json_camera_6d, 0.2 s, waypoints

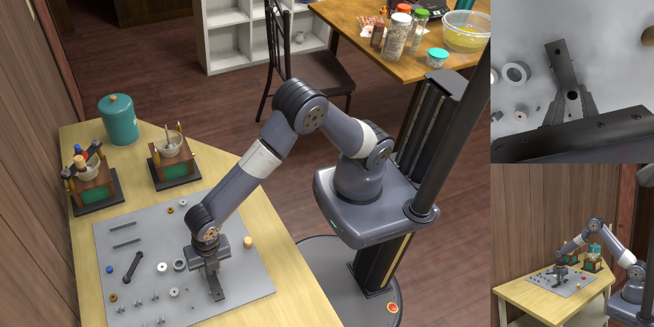R -95 290 1047, 0 70 71, 93 -27 26, 27. Base. Camera 977, -1 -70 -71
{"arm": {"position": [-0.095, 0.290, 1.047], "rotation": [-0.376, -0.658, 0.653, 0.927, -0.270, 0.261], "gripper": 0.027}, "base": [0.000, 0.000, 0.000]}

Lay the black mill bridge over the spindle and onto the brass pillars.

{"arm": {"position": [-0.100, 0.258, 1.032], "rotation": [-0.368, -0.660, 0.656, 0.930, -0.263, 0.257], "gripper": 0.001}, "base": [0.000, 0.000, 0.000]}
